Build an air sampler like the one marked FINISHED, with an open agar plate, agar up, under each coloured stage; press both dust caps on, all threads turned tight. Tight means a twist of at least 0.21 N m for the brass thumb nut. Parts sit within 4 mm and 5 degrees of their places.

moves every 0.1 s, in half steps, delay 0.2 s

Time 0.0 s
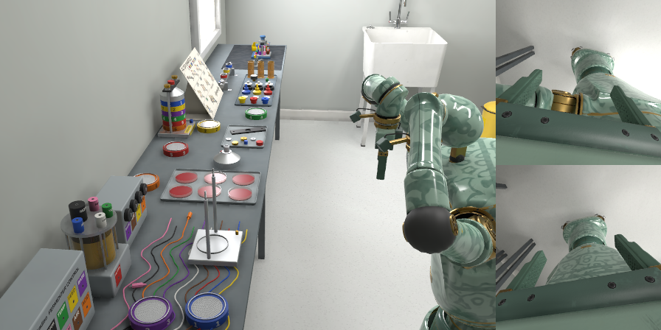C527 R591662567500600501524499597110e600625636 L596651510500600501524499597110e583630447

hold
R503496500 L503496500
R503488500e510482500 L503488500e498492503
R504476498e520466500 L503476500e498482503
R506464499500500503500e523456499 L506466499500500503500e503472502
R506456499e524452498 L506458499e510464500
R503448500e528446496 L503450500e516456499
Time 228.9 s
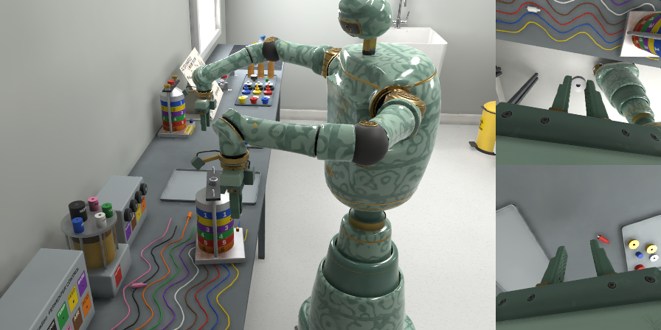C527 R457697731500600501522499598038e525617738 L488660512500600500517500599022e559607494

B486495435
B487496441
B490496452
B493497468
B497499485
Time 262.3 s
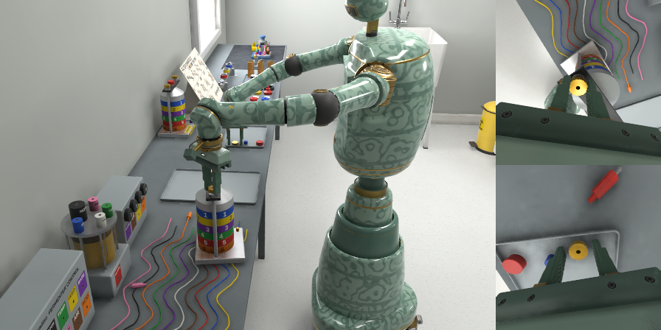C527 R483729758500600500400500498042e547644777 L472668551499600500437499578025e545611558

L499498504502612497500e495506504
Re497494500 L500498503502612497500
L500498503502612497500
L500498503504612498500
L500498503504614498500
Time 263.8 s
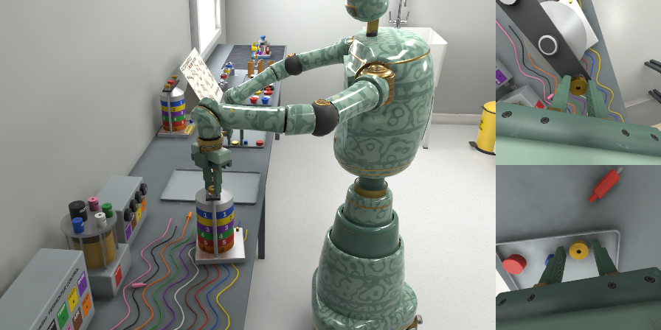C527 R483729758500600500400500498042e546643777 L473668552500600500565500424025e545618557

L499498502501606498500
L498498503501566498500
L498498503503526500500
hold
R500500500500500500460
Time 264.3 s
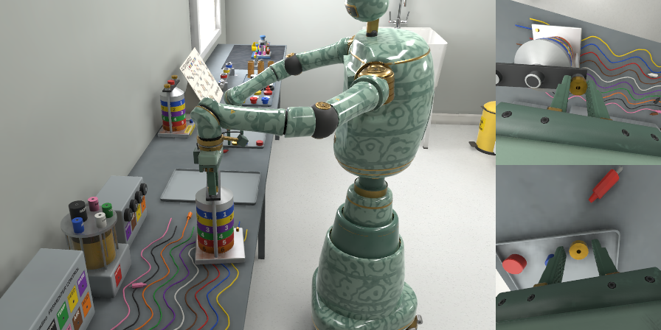C527 R483728758500600500400500498042e546643777 L473668551500600500490500400025e545620557

R500500500500500500460
R500500500500500500475
hold
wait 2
L498498503500498500513
hold
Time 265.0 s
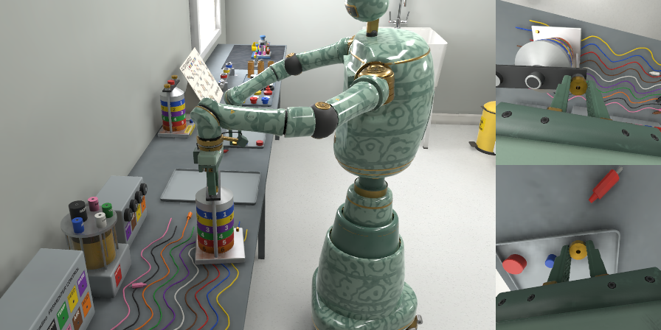C527 R483729758500600500400500498025e546643777 L473668551500600500489500401025e545620558

hold
hold
R502492501502498501500 L502498501499474502500
R502478501500494500500 L500498500499430502500
R501454496500488500500 L501498498499400502500
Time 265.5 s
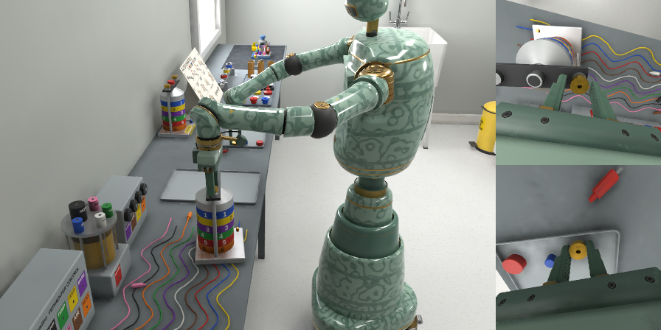C527 R483728758500600500400500498025e546643777 L473668552500600500491500400038e545620558

R503430490500482500500 L503500500499390502500
R503424485500478500500 L503500500498388503500e501484496
R503436485500478500500 L502498501496388502500
R503452485500468500500 L500498500497386500500
R503464485500452500500 L500500500499386502500
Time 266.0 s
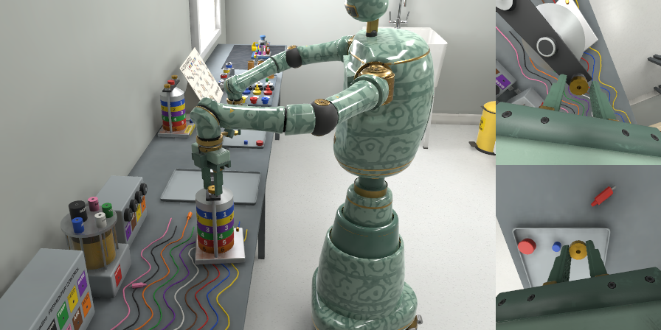C527 R484714756499600500401500484025e547636782 L473668551500600500575500434038e545618557

R504464481500438500500 L500498500498386503500
R506454475500428500500 L503498500497386500500
R507444470500422500500 L503498500497388500500
R508440466500420500500e493470500 L502498501499388502500
R508438462500420500500e492470497 L502500501498386503500
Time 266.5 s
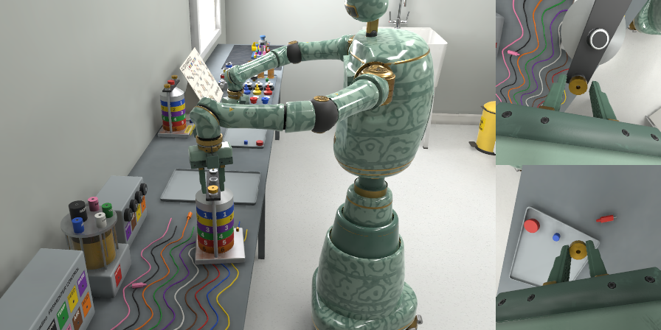C527 R485703751500600500423500436025e548632784 L473668552500600500595500532038e545616558

R510436460500420500500 L501500498496386502500
R508436462500422500500 L501498498497388500500
R508436462500420500500 L502498501499388502500e497486500
R508436462500420500500 L502500501499388502500
R508436462500420500500 L501500498497388500500
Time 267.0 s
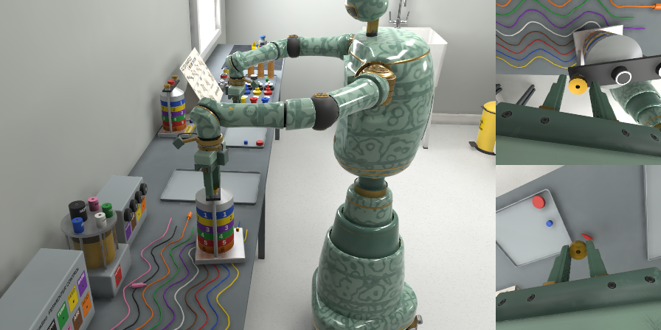C527 R487686741500600500486500401025e546625784 L473668552500600500520500598038e545614558

R508436462500420500500 L500498500497386500500
R508438462502420501500 L502498501496386502500
R507438463500424500500 L502498501498388503500
R509442464500428500500 L501498498498388503500
R508454472500442500500 L501500498499386502500e498484503
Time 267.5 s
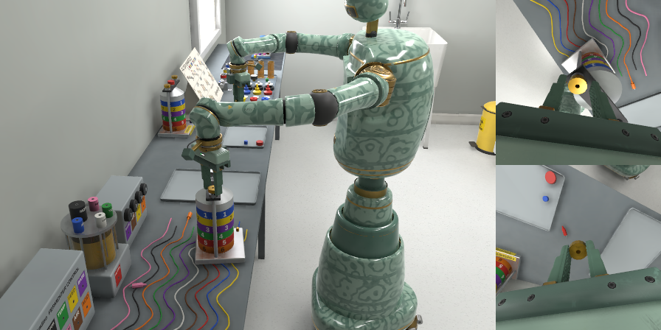C527 R489669731500600500557501418025e543620780 L472668552500600500426500567038e545611558

R506470482500460500500 L502498501497386500500
R502482491500478500500 L502498501497386500500
R501494496 L502500501497388500500
R501496498 L500498500499412502474
L500498500499456502500
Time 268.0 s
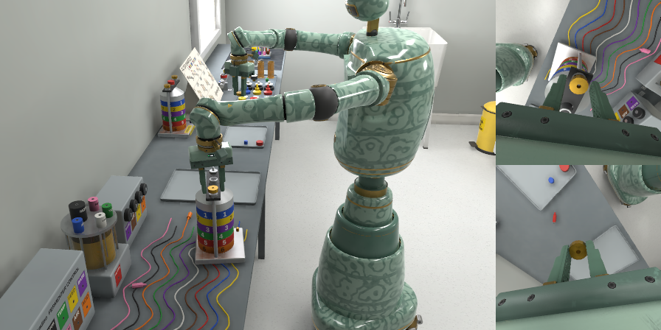C527 R490660725500600500585500447025e541616776 L473668552500600500405500469038e545608559

L503498500
hold
hold
hold
L502498501500546500500
L503498502501594498500
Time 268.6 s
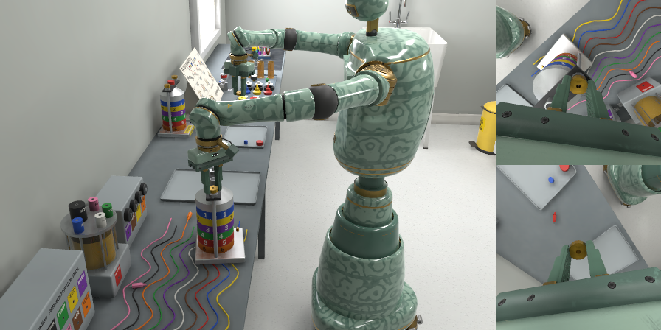C527 R490660725500600500584500446025e541616776 L472668552500600500418500443025e545608559

L503498502503612500500
L503498502504612498500
L502498501504612498500e497506500
L502498501504614498500
L503498500502612497500
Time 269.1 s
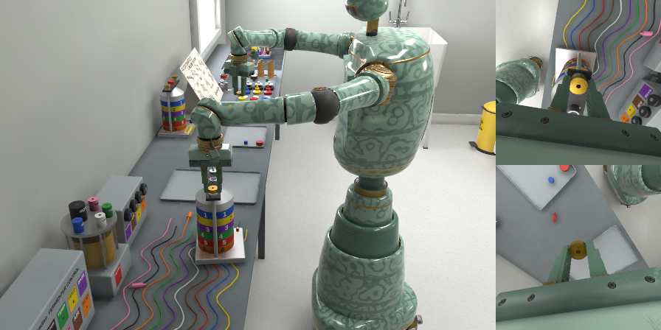C527 R490660725500600500584500446025e541616776 L473668552499600500401499513025e545610558

L503498500502612497500
L503498500502612497500
L502498501502614497500e498502503
L500498500502614497500
L500498500502614497500
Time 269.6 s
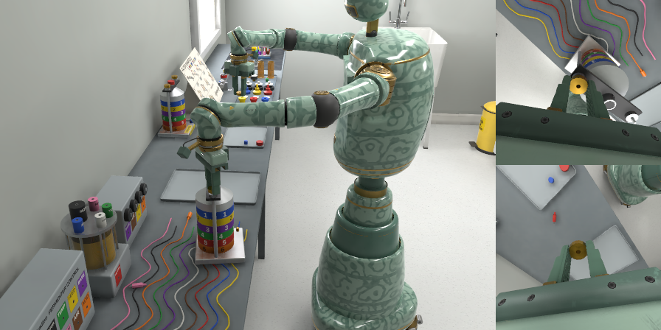C527 R490660725500600500584500446025e540616776 L473668551499600500462500592025e546613557

L500498500503612500500
L500498500503612500500
L500498500504614498500
L499498502504614498500
L499498502504614498500
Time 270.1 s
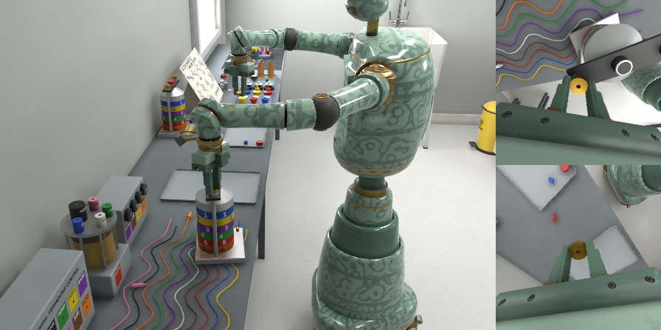C527 R490660725500600500584500446025e541616776 L473668551500600499561501579025e545615557

L499498502504612498500e496502502
L499498502502612497500
L499496502502612497500
L500496503502614497500
L500496503502612497500
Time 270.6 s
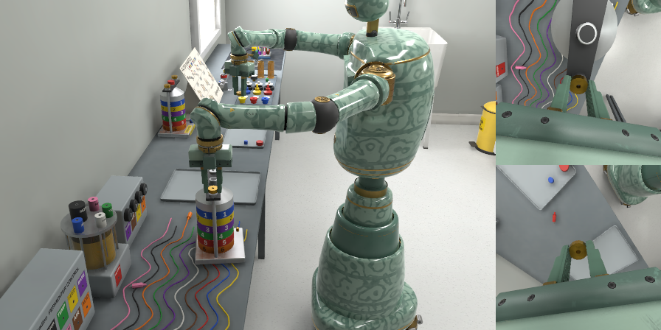C527 R490660725500600500584500446025e540616776 L473668551499600500599501488025e545617557

L500496503502612497500
L500496503502612497500
L500496503504614498500e499500502
L500496503503606500500
L500496503503566500500
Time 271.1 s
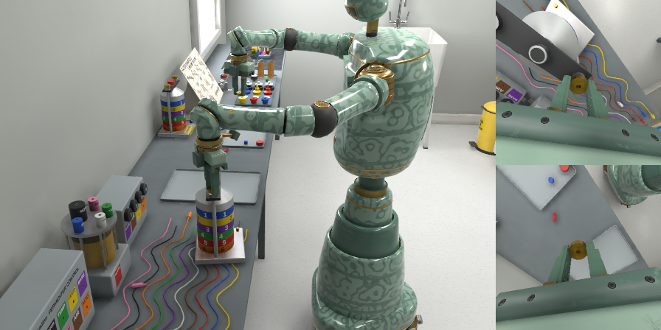C527 R490660725500600501584500446025e540616776 L473668551500600500539500408025e545620558

L500496503501526498500
hold
hold
L500496503500498500513
hold
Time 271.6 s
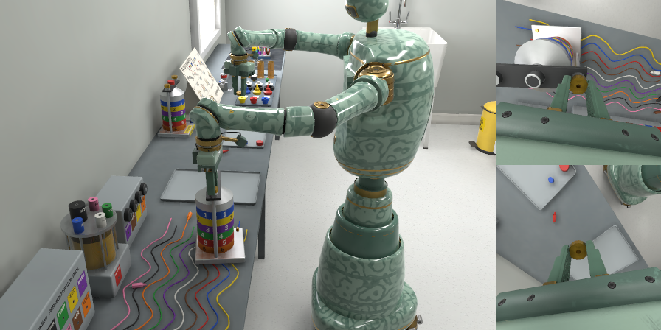C527 R490660725500600501584500446025e540616776 L473668551500600500489500401025e545620558

hold
hold
L501500498500492500500
L503500500499454502500
L503500500499412502500
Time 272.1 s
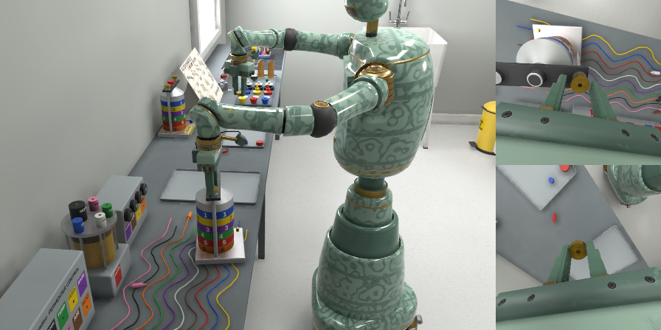C527 R490660725500600500584500446025e540616776 L472668552500600500489500401038e544619558

L503498500499390502500
L500498500499388502500
L500500500496388502500
L502500501496386502500
L503498500497386500500e500486500
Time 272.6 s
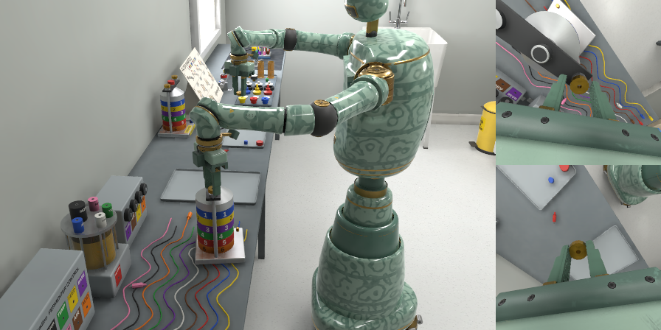C527 R490660725500600500584500446025e540616776 L473668552500600501559501420038e545619558

L503498500499388502500
L500498500499388502500
L500498500499386502500
L502498501497386500500
L503500500497388500500
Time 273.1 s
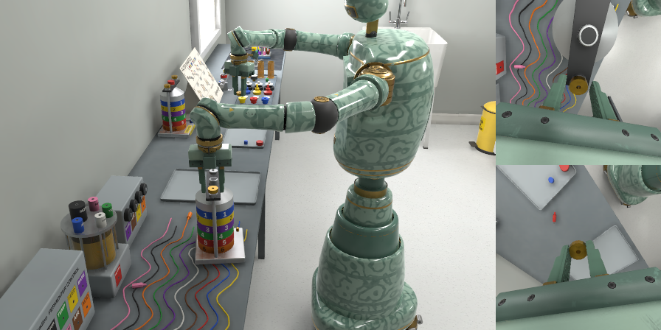C527 R490660725500600500584500446025e540616776 L473668551500600500599500511038e545616557

L502500501496388502500
L500498500496388502500e499488502
L503498500499386502500
L502498501499386502500
L503502500497386500500
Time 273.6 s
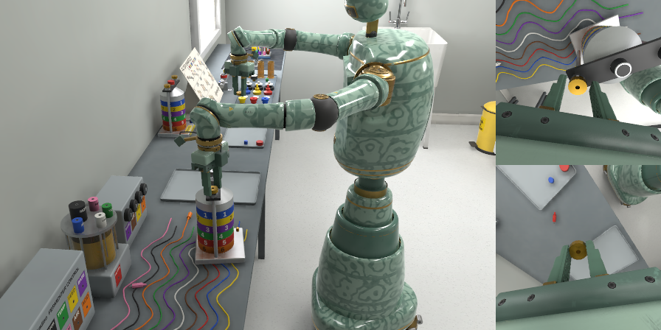C527 R490660725500600501584500446025e540616776 L472668552500600500540500591038e545614558

L500500500497388500500
L500498500499388502500e499486502
L503498500498388503500
L503498500496388502500
L503498500497386500500
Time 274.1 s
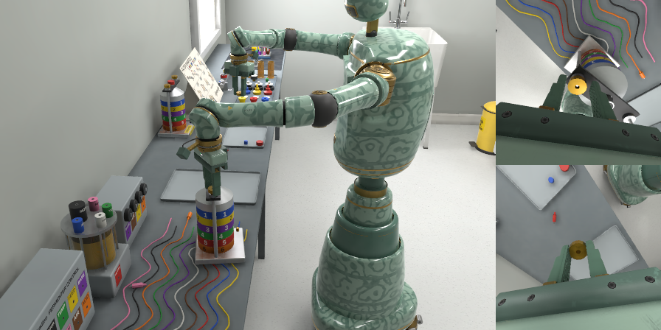C527 R490660725500600500584500446025e540616776 L472668552500600500441500581038e545612558

L500498500499386502500
L500500500497388500500
L502500501497388500500e498486503
L502498501496394502500
L502498501499432502500
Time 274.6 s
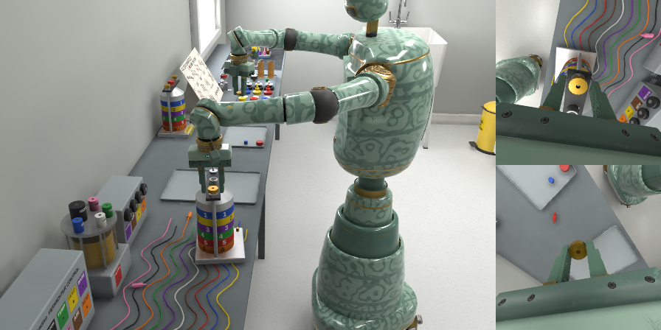C527 R490660725500600500584500446025e540616776 L472668551500600500401500490038e545610558

hold
hold
L501498498500500500474
hold
hold
